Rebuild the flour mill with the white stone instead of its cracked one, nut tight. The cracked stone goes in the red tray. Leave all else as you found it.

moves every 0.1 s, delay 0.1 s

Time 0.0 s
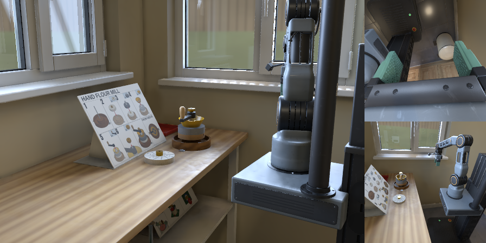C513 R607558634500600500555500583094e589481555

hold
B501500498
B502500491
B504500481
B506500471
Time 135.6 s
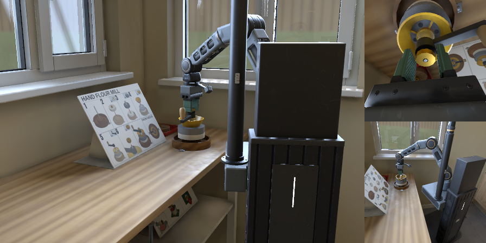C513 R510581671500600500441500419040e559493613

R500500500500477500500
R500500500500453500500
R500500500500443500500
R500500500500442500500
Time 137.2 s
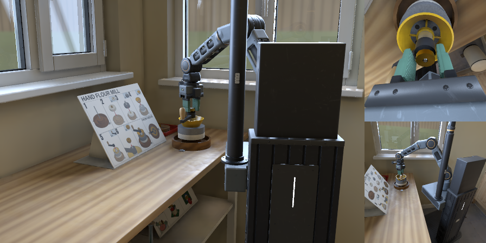C513 R510581671500600500567500574040e559493613

R500500500500442500500
R500500500500442500500
R500500500500442500500
R500500500500442500500
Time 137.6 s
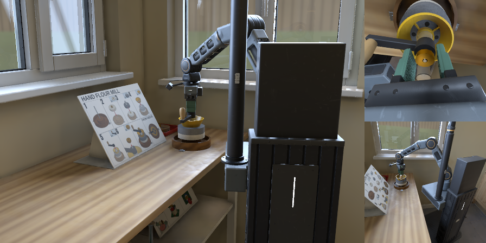C513 R510581671500600500489500599040e558493613

R501500500500443500500
R501500500500443500500
R500499500500442501500
R500499500500442501500
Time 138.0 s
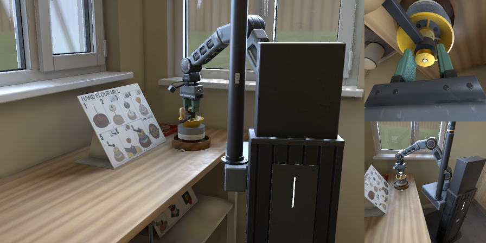C513 R510581671500600500419500558040e559493613

R500500500500443500500
R500500500500447500500
R500500500500466500500
R500500500500486500500
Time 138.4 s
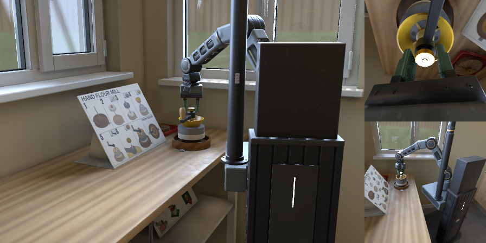C513 R510581671500600500400500492040e559493613

hold
R500500500500500500478
hold
hold
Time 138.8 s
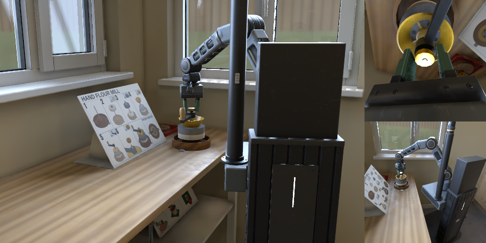C513 R510581671500600500401500489035e558493613

hold
hold
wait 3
R500500500500523500500
R500500500500547500500
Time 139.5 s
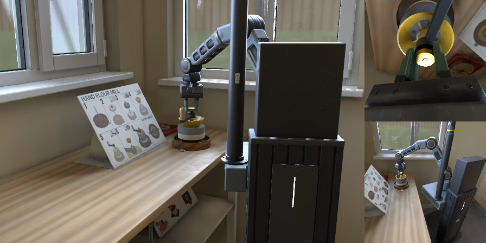C513 R510581671500600500400500492030e558493613

R500500500500557500500
R500500500500557500500
R500500500500558500500
R499500500500558500500
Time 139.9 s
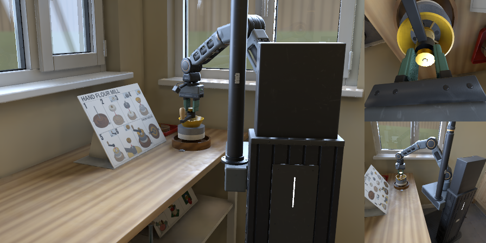C513 R510581671500600500426500567030e559493613

R499500500500558500500
R499500500500558500500
R500500501500557500500
R500500501500558500500
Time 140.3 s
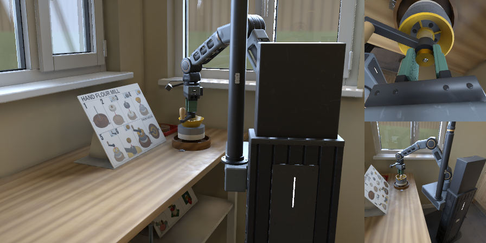C513 R510581671500600500501500600029e559493613

R500500501500558499500
R500500500500557499500
R500500500500558500500
R500500500500558500500
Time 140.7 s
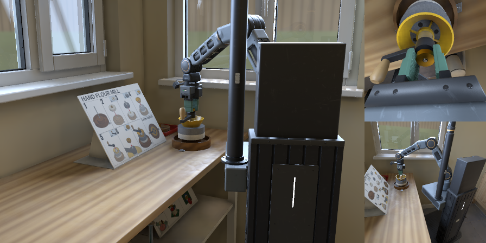C513 R510581671500600500574500567029e559493613

R500500500500558500500
R500500500500558500500
R500500500500558500500
R500500500500558500500
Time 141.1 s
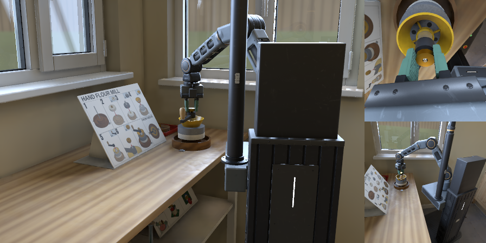C513 R510581671500600500600500500029e559493613

R500500500500558500500
R500500500500558500500
R500500501500558500500
R500500501500558500500
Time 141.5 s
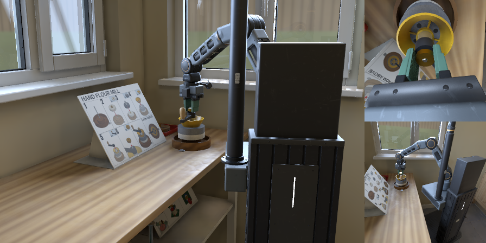C513 R510581671500600500559500419029e559493613

R500500501500558500500
R500500501500558500500
R500500501500557500500
R500500501500553500510
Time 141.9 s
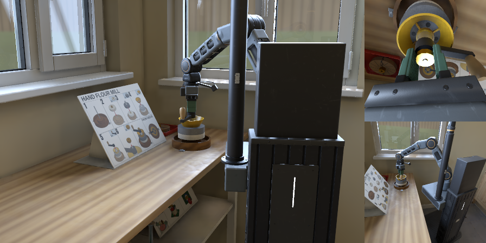C513 R510582671500600500479500402029e559493613

R500500501500535500500
hold
hold
R500500501500500500500
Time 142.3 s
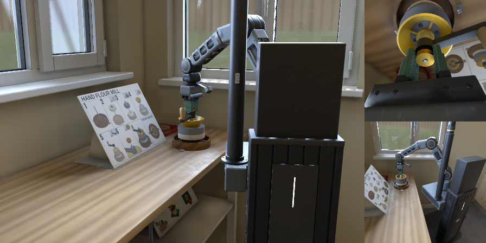C513 R510581671500600500442500419033e559493613

R500500500
hold
hold
R500500500500478500500
R500500500500456500500
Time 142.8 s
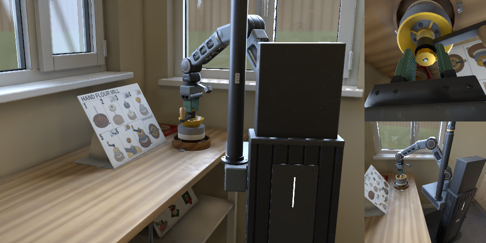C513 R510582671500600500444500417039e558493613

R500500500500447500500
R500500499500446500500
R500500499500445500500
R500500500499446500500
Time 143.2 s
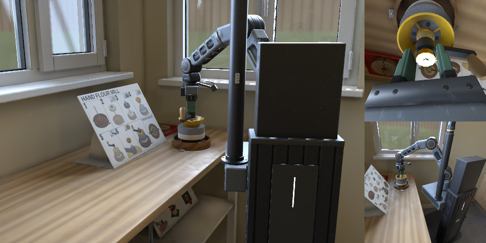C513 R510582671500600500517500401039e558493613

R500500500499446500500
R500500500500446500500
R500500500500446500500
R501500500500446500500
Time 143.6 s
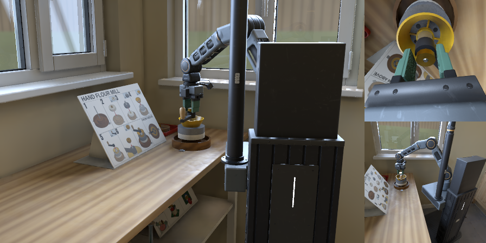C513 R510582671500600500582500442039e558493613

R501500500500446500500
R500499500500446501500
R500500500500446500500
R500500500500446500500
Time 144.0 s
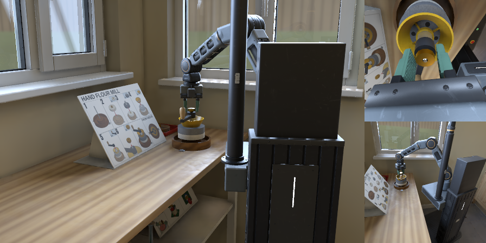C513 R510581671500600500599500516039e559493613

R500500500500445500500
R500500500500445500500
R500500500500446500500
R500500500500446500500
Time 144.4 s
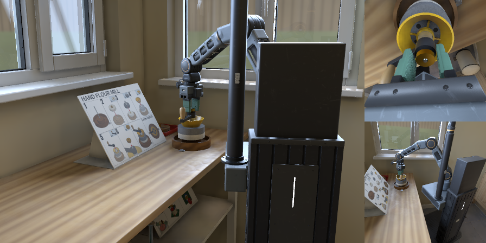C513 R510582671500600500558500582039e558493613

R500500500500446500500
R500500500500445500500
R500500500500446500500
R500500500500446500500
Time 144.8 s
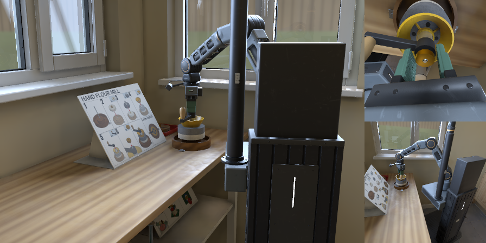C513 R510582671500600500483500599039e558493613

R500500500500446500500
R500500500500449500500
R501499500500467500500
hold
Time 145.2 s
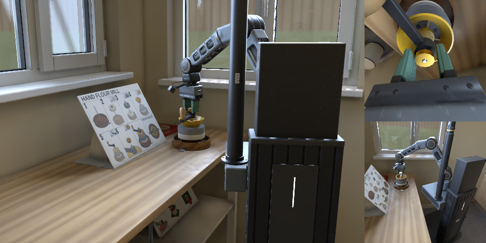C513 R510582671500600500421500562039e558493613

R500500500
R500500500500500500479
R500500500
hold
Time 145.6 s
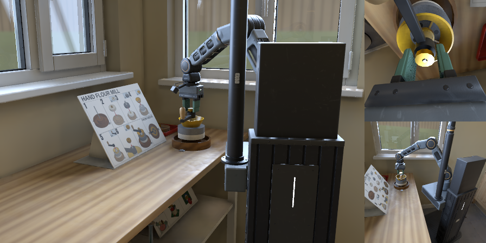C513 R510581671500600500418500558036e558493613

hold
hold
hold
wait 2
R500500500500524500500
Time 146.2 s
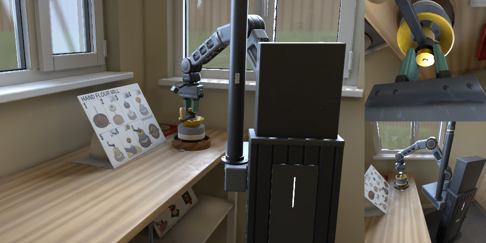C513 R510581671500600500418500558029e558493613

R500500500500547500500
R500500500500557500500
R500500500500557500500
R500500500500558500500
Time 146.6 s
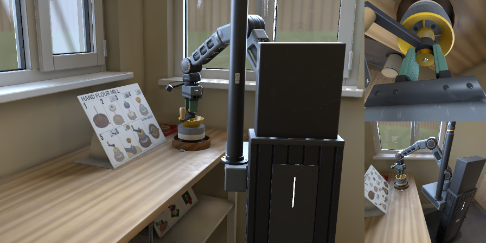C513 R510582671500600500479500598029e559493613

R500500500500558500500
R500500500500557500500
R500500500500558500500
R500500500500558500500
